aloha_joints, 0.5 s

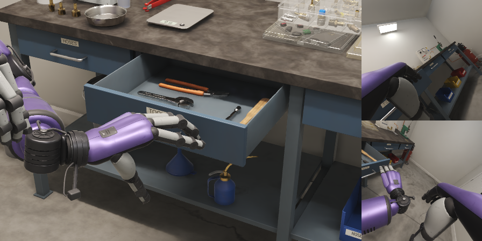R joints 94 13 -85 112 54 -99 95, 661 58 268, 0 0 -100, 100 0 0, 168, tips 26 -18 216, 37 182 218, 7 183 219, -22 184 213, -49 181 180. L joints 38 10 -43 76 -50 -94 83, 923 379 24, 37 55 -75, -46 -59 -66, 168, tips 26 19 216, 37 -182 218, 7 -183 219, -22 -184 213, -49 -181 180. Torso joints 418. Camera 1570 -671 868, -44 75 -49, 87 50 -1
[0.661, 0.170, -0.755, 1.334, -0.867, -1.636, 1.445, 1.00, 0.026, 0.019, 0.216, 0.037, -0.182, 0.218, 0.007, -0.183, 0.219, -0.022, -0.184, 0.213, -0.049, -0.181, 0.180, 1.634, 0.220, -1.488, 1.957, 0.939, -1.735, 1.657, 1.00, 0.026, -0.018, 0.216, 0.037, 0.182, 0.218, 0.007, 0.183, 0.219, -0.022, 0.184, 0.213, -0.049, 0.181, 0.180, 0.418]

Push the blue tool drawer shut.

[0.727, 0.097, -0.756, 1.002, -0.945, -1.572, 1.690, 1.00, 0.026, 0.018, 0.216, 0.037, -0.182, 0.218, 0.007, -0.183, 0.219, -0.022, -0.184, 0.213, -0.049, -0.181, 0.180, 1.634, 0.220, -1.487, 1.956, 0.941, -1.735, 1.656, 1.00, 0.026, -0.018, 0.216, 0.037, 0.182, 0.218, 0.007, 0.183, 0.219, -0.022, 0.184, 0.213, -0.049, 0.181, 0.180, 0.418]
